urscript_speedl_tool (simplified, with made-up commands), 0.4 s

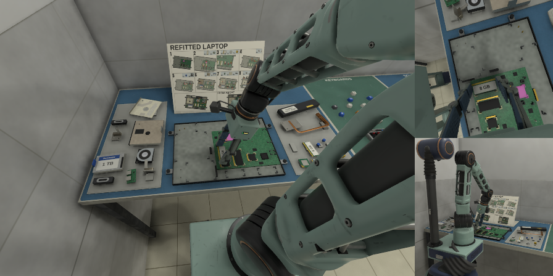R 52 486 326, -28 96 -3, -10 0 100, 65. Base. Head -6 52. Camera 1398, 0 79 62, 100 0 0

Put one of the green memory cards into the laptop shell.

speedl(in_tool([-0.027, -0.008, 0.037, 0.00, 0.00, 0.00]), a=5)
rq_move(145)
set_base([0.000, 0.000, 0.000])
set_head([0.00, 0.00])
